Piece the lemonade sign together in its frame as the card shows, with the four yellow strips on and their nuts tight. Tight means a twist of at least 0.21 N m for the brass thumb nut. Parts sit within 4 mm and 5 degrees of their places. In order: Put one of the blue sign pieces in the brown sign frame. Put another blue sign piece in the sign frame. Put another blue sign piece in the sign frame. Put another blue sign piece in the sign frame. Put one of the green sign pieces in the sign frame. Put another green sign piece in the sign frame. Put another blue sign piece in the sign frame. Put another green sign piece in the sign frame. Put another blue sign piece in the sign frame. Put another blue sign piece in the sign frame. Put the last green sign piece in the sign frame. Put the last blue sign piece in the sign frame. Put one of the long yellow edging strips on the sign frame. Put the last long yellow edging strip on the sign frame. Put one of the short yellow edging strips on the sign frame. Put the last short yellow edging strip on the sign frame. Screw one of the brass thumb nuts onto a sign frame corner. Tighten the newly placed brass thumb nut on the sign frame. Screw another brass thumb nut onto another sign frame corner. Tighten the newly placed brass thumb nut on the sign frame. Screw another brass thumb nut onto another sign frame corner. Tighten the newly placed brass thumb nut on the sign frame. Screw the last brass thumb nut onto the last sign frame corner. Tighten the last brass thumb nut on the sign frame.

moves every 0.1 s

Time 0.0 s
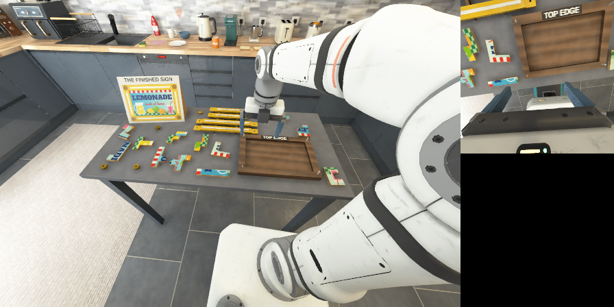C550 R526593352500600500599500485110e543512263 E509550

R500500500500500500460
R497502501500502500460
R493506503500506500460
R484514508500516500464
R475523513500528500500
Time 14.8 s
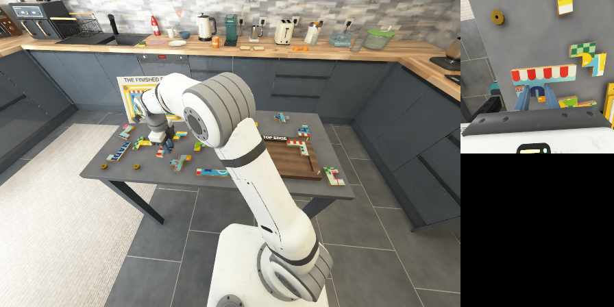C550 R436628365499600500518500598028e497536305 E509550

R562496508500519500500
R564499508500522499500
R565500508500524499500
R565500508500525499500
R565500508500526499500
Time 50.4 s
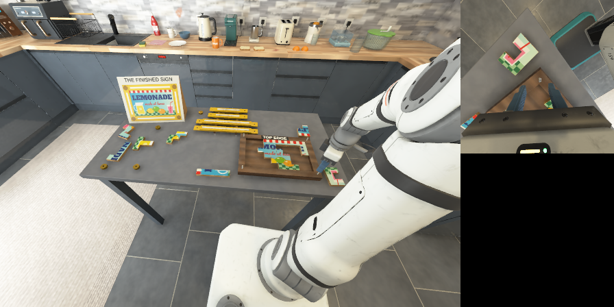C550 R596629342500600500428500430045e556514279 E509550

R523500495500553500500
R524502494500552500500
R525510494499543500500
R523518495500531499500
R514520497500517499500
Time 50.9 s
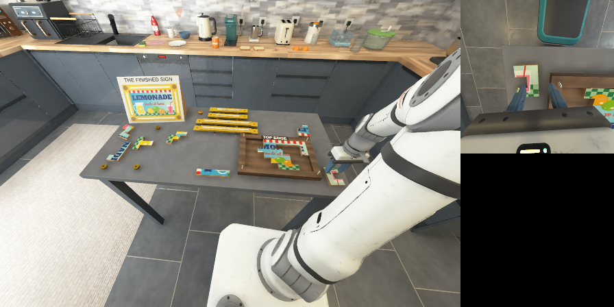C550 R609634340500600500400500500045e562516283 E509550

R505516498
R501508499
R500502500500500500500
hold
hold
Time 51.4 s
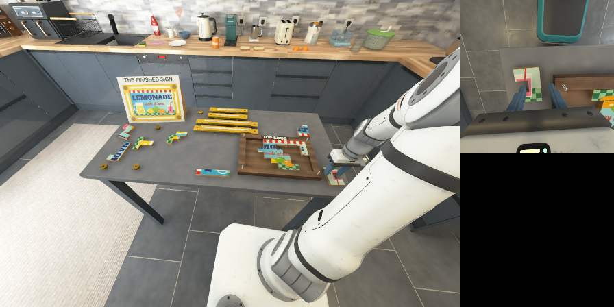C550 R609637340500600500400500502045e565517285 E509550

R503507502
R505514503
R505516503
R502514501
R500509500
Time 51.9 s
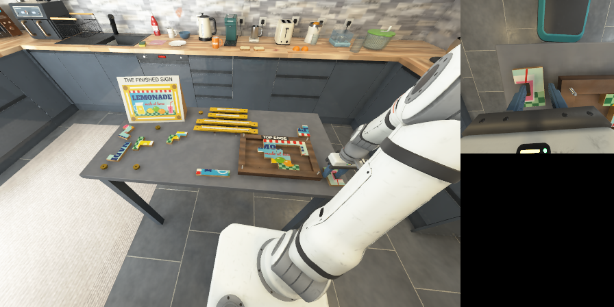C550 R611643341500600500400500502045e569519289 E509550

hold
hold
R500499500500500500460
R500499500500500500460
R500500500500500500460
R500500500500500500464
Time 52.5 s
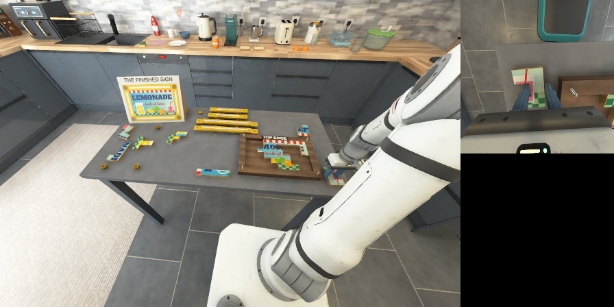C550 R611644341500600500400500502031e569520290 E509550

hold
hold
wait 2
R500493500
R500484500
R497472502
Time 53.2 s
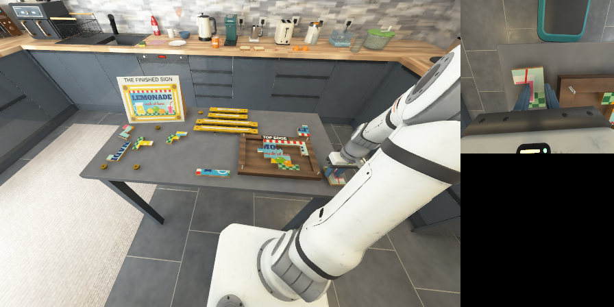C550 R611641341500600500400500502028e567519288 E509550

R493465505500497500500
R489470507500482500500
R487480509500465500500
R488489509500453500500
R489494508500446501500
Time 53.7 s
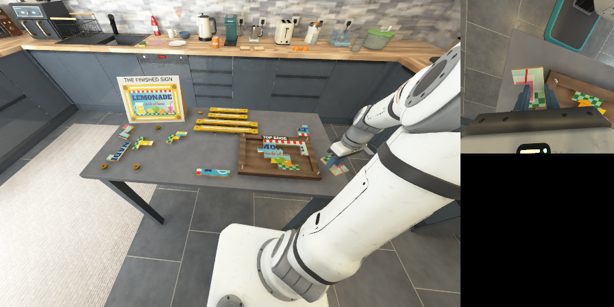C550 R605628344500600500409500458028e560516283 E509550

R489496507500444501500
R490497508500443500500
R490498507500443500500
R490500507500443500500
R490500507500444500500
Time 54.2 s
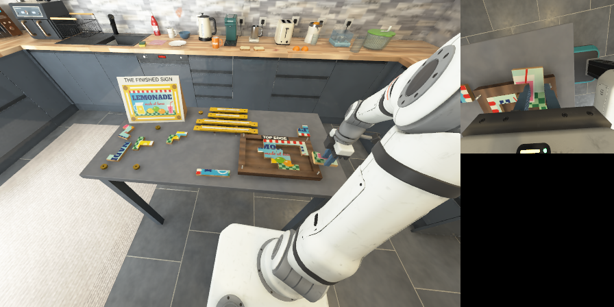C550 R600627348500600500493500400028e559516283 E509550

R490500507500444501500
R490500507500444501500
R490500507500444500500
R489501507500443500500
R488503508500445500500
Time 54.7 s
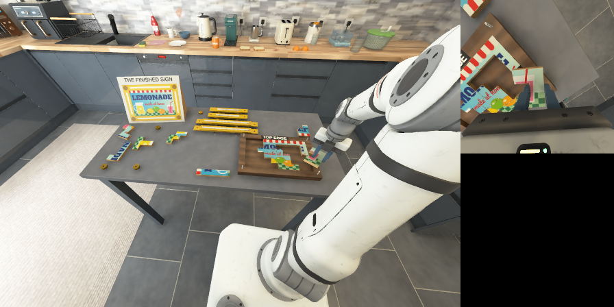C550 R594627352500600500583500444028e558516285 E509550

R488510509500456500500
R488516508500468500500
R492518505500482501500
R497516502
R499509500
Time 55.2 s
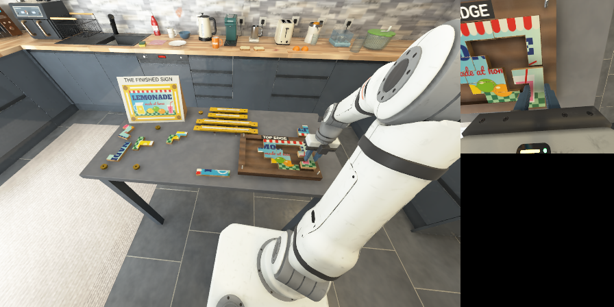C550 R589635356500600500600500492028e558518290 E509550

R500503500
hold
hold
R500500500
R500501500
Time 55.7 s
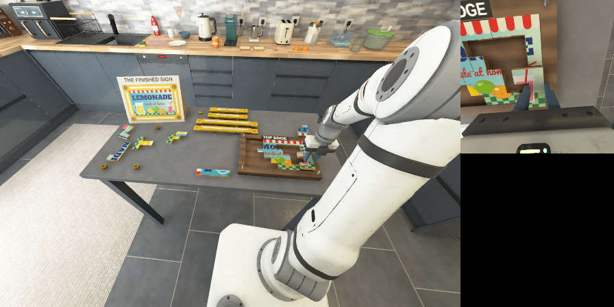C550 R589636356500600500600500492028e559518291 E509550

R500503500
R500504500
R500503500
R500503500
R500504500
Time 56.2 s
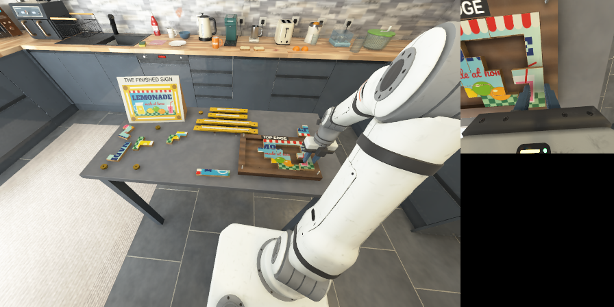C550 R589638356500600500600500492028e559518292 E509550

R500504500
R500504499
R500504499
hold
R500501500
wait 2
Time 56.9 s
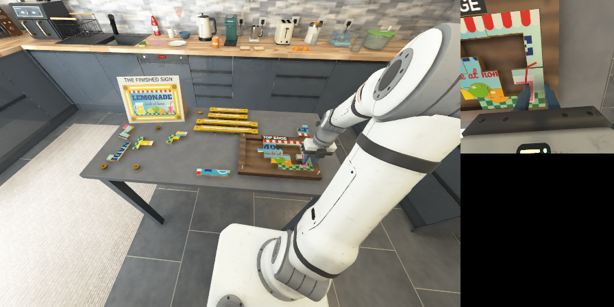C550 R589639356500600500600500492028e560519293 E509550

R500500500500500500515
R500500500500500500510
hold
hold
hold
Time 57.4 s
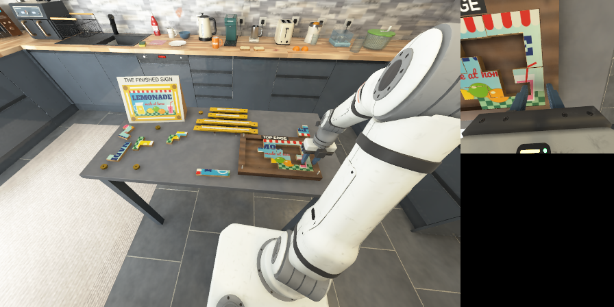C550 R589639355500600500600500492038e560519293 E509550

hold
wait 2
R500494500
R501486501500500500540
R502477506500498500540
R504474514500494500540
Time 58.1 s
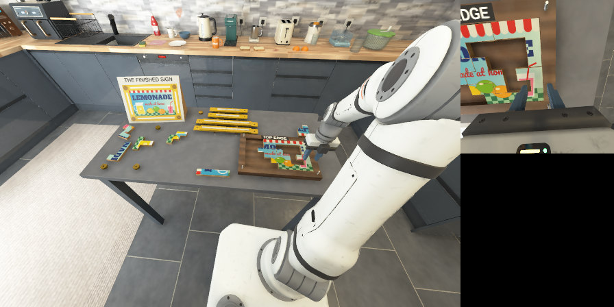C550 R590632357500600500600500494044e559518291 E509550

R509482529500483500540
R513492543500471500540
R516498554500459500540
R517500557500451500538
R517500557501447500500
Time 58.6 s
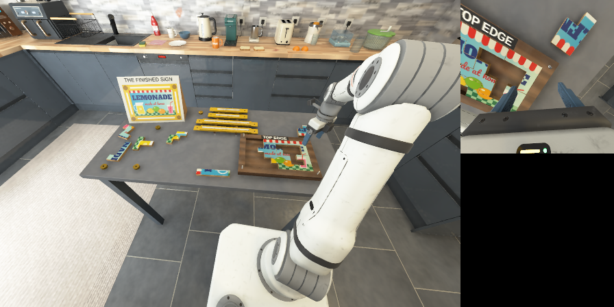C550 R597629383500600499581501559089e564525305 E509550

R517501557501447500500
R517501557501450500500
R517502554500456500500
R514510544501469500500
R509518531501482500500
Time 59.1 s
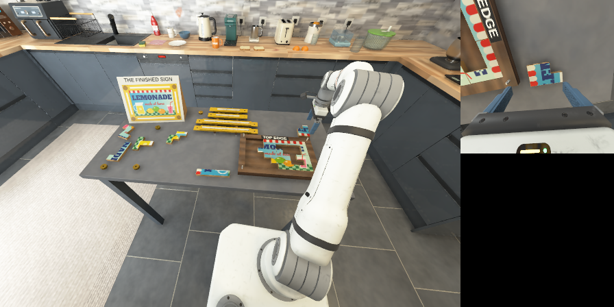C550 R605632409500600499518501598105e572542326 E509550

R505519516501492500500
R502516506
R500509501
R500503500
hold
hold
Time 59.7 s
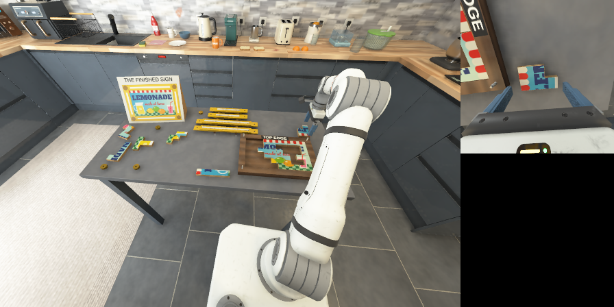C550 R606637413500600500514500599105e573548331 E509550

hold
R501507501
R501513503
R501516503
R500514501
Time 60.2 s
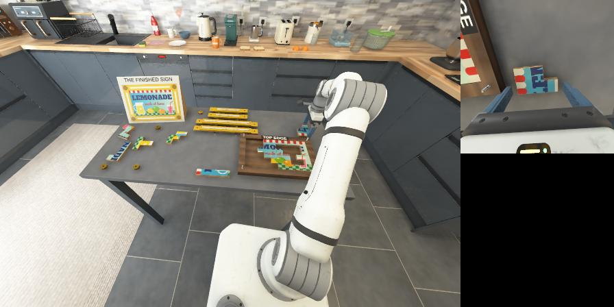C550 R606642414500600500514500599105e574550333 E509550

R500509500
R500503500
hold
R500499499500499500460
R500499500500499500460
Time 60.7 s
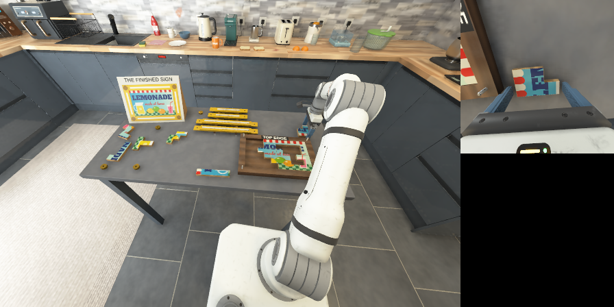C550 R606644413500600500513500599098e574551333 E509550

R500500500500500500460
R500500500500500500460
R500500500500500500490
R500500500500500500490
R500500500500500500490
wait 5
R500493500
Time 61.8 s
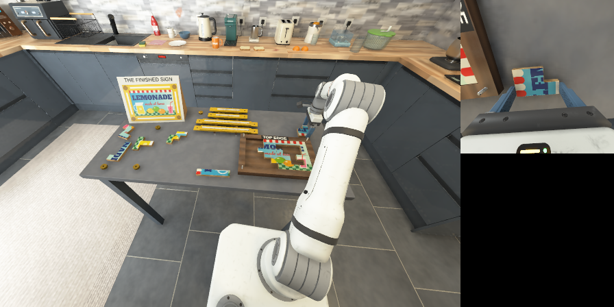C550 R606644414500600500513500599088e574551333 E509550

R499483499
R494469497
R487461495500504500500
R473466489500520500500
R459478483500537500500
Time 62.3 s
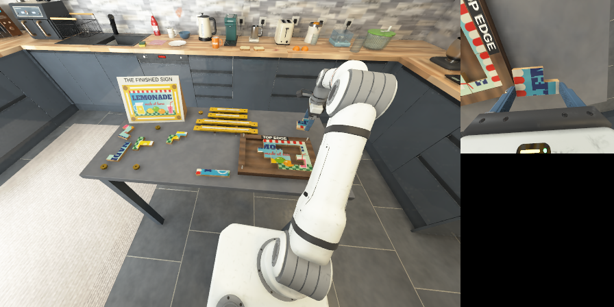C550 R598628410500600501533500594088e570543328 E509550

R453489481500549500500
R453496482499555500500
R456500483499558500500
R458500483500558500500
R460499483500558501500
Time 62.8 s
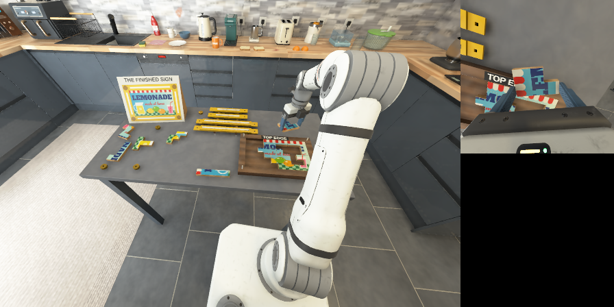C550 R574627400501600500598499520088e557531318 E509550

R461499484500558501500
R461500485500557501500
R461500484500557500500
R460499484500558500500
R458499483500558501500
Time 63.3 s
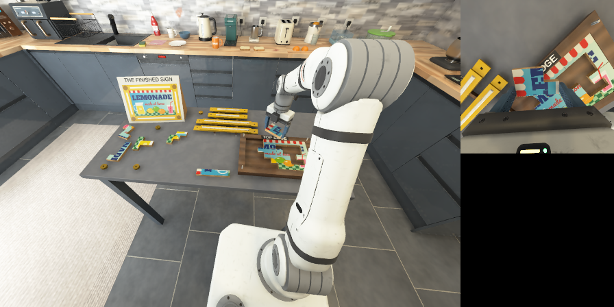C550 R552627392501600500564500423088e548525310 E509550

R454499482500557501500
R453501481500554500500
R458509483500542500500
R468516487500528501500
R482519493500514501500
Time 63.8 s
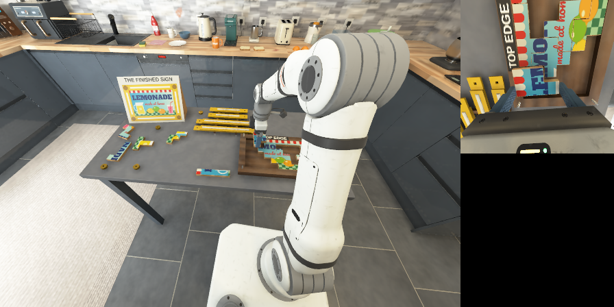C550 R532631383500600500493500400088e540522305 E509550

R493517497
R499510500
R501503500500500500500
hold
hold
R499501499
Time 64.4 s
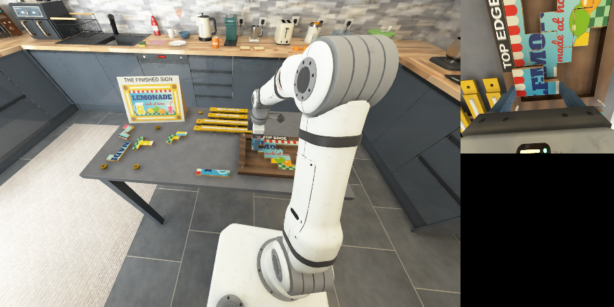C550 R531635383500600500492500400088e539523307 E509550

R499502499
R500503499
R500503500
R500503500
R500504500
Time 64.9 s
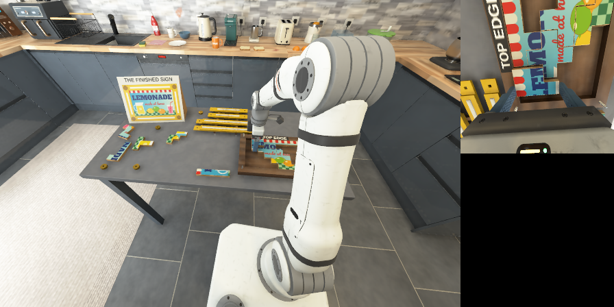C550 R531637383500600500492500400088e539524307 E509550

R500504500
R500503500
R501504500
R502504500
R502503500
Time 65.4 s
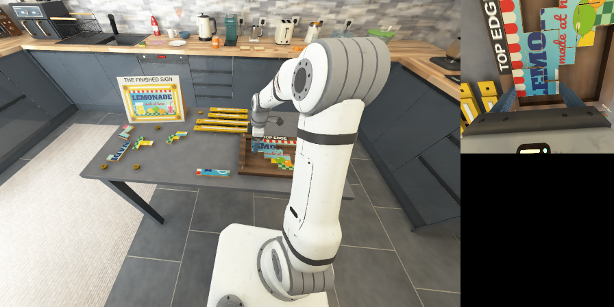C550 R531639383500600500492500400088e539525309 E509550

hold
hold
hold
R500500500500500500514
R500500500500500500510
hold
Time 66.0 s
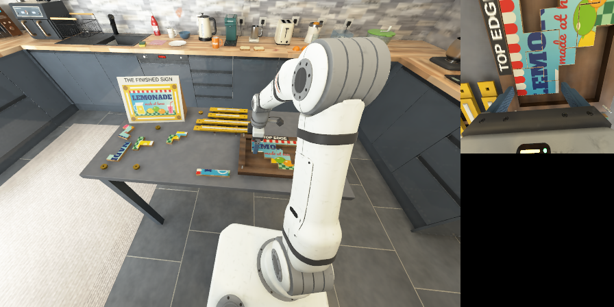C550 R531639383500600500492500400098e539525309 E509550

hold
hold
hold
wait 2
R500493499
R498484500500500500477
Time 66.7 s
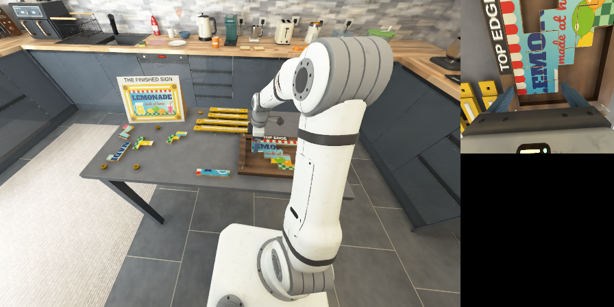C550 R531637383500600500492500400098e539524308 E509550

R492476501500499500500
R482474503500496500500
R465483506500490500500
R450493509500484500500
R441499511499478500500
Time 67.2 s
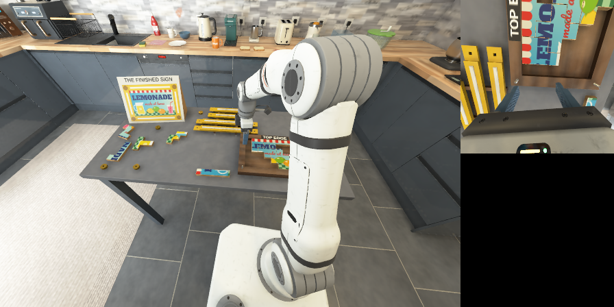C550 R517629385500600501506501400075e534524306 E509550

R438500511499474500500
R437500511500471500500
R436500511500469501500
R437500511500469501500
R437500511500468501500
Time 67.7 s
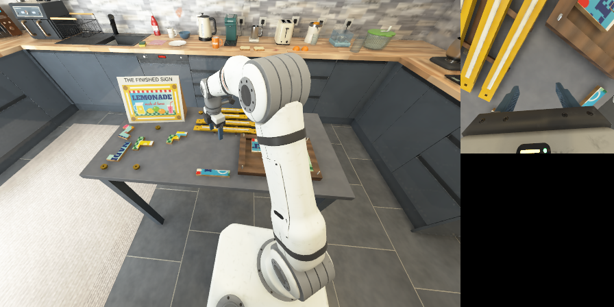C550 R483629391501600500556499417075e519531314 E509550

R437500511500468501500
R436500511500469501500
R436501511500470501500
R437501511501471500500
R437500511501474500500
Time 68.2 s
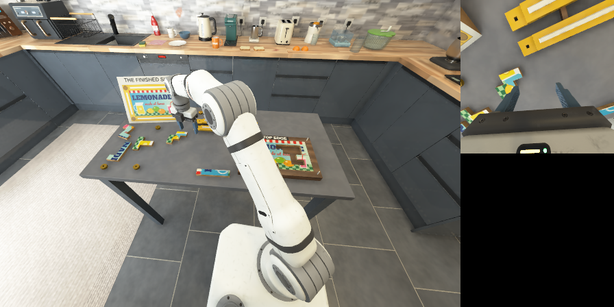C550 R449629396501600500593499462075e500547323 E509550

R440501511500477501500
R451510509500483501500
R464518507500490501500
R480519504500496501500
R492517502
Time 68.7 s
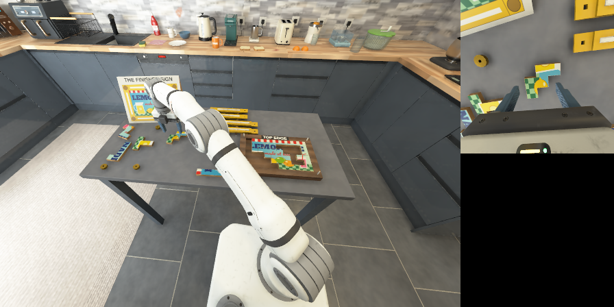C550 R425636400500600500599500488075e486569330 E509550

R499509500
hold
R500500500
hold
R500501500
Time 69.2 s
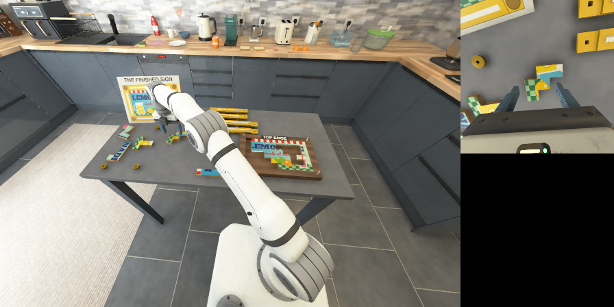C550 R425637400500600500599500488075e485570330 E509550

R500506499500499500500
R500513498
R500517498
R500515499
R500509500
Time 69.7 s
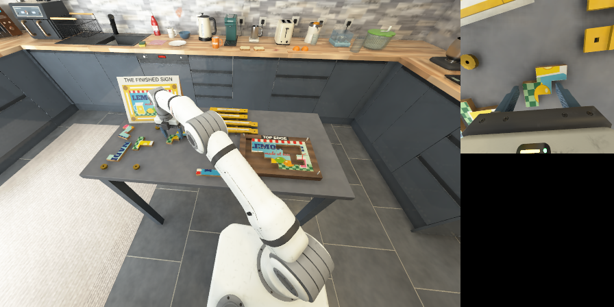C550 R425644400500600500599500489075e485571330 E509550

hold
hold
R500499500500500500460
R500500500500500500460
R500500500500500500460
R500500500500500500460
